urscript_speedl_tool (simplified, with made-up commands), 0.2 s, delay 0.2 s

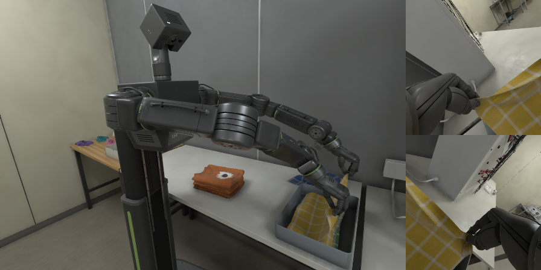R 385 396 519, 10 99 -1, 78 -9 -61, 0, tips 14 35 104, 18 45 106, 2 38 105, -11 39 102, -23 40 92. L 544 378 692, 6 100 -6, -76 8 64, 0, tips 14 -38 103, 18 -44 106, 4 -37 105, -11 -38 102, -23 -40 91. Base. Camera 547, -2 25 97, 100 6 0

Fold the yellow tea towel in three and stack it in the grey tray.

right: speedl(in_tool([-0.002, 0.026, 0.043, 0.00, 0.00, 0.00]), a=5)
right: rq_move(255)
right: set_thumb([0.000, 0.000, 0.000])
right: set_index([0.000, 0.000, 0.000])
right: set_middle([0.000, 0.000, 0.000])
right: set_ring([0.000, 0.000, 0.000])
right: set_little([0.000, 0.000, 0.000])
left: speedl(in_tool([-0.002, -0.008, 0.052, 0.00, 0.00, 0.00]), a=5)
left: rq_move(254)
left: set_thumb([0.000, 0.000, 0.000])
left: set_index([0.000, 0.000, 0.000])
left: set_middle([0.000, 0.000, 0.000])
left: set_ring([0.000, 0.000, 0.000])
left: set_little([0.000, 0.000, 0.000])
set_base([0.000, 0.000, 0.00])
